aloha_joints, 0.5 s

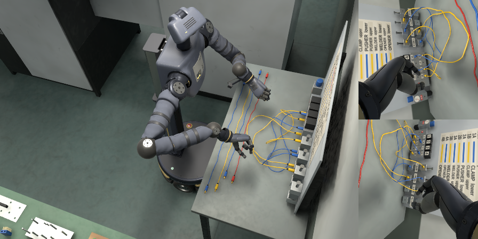R joints 53 94 -62 136 41 -40 -2, 470 -353 207, 55 -42 -72, 61 80 0, 11, tips 15 28 125, 15 65 126, 7 43 74, -10 41 65, -21 40 59. L joints 33 18 -52 130 -1 -94 -12, 482 48 163, 58 39 -71, -56 83 -1, 11, tips 15 -28 124, 15 -66 126, 7 -43 74, -10 -40 66, -21 -39 60. Torso joints 744. Base. Camera 582 -1163 1689, -27 50 -82, 94 34 -11
[0.572, 0.310, -0.912, 2.271, -0.009, -1.642, -0.216, 0.12, 0.015, -0.028, 0.124, 0.015, -0.066, 0.126, 0.007, -0.043, 0.074, -0.010, -0.040, 0.066, -0.021, -0.039, 0.060, 0.919, 1.643, -1.085, 2.376, 0.724, -0.705, -0.030, 0.12, 0.015, 0.028, 0.125, 0.015, 0.065, 0.126, 0.007, 0.043, 0.074, -0.010, 0.041, 0.065, -0.021, 0.040, 0.059, 0.744, 0.000, 0.000, 0.000]

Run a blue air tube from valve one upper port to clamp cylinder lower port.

[0.364, 0.321, -1.002, 2.459, -0.452, -1.962, -0.069, 0.11, 0.016, -0.029, 0.124, 0.016, -0.066, 0.125, 0.007, -0.043, 0.074, -0.010, -0.040, 0.066, -0.021, -0.039, 0.060, 0.927, 1.802, -1.395, 2.481, 0.202, -0.861, 0.554, 0.11, 0.015, 0.028, 0.125, 0.015, 0.065, 0.126, 0.007, 0.043, 0.074, -0.010, 0.040, 0.066, -0.021, 0.039, 0.060, 0.744, 0.000, 0.000, 0.000]
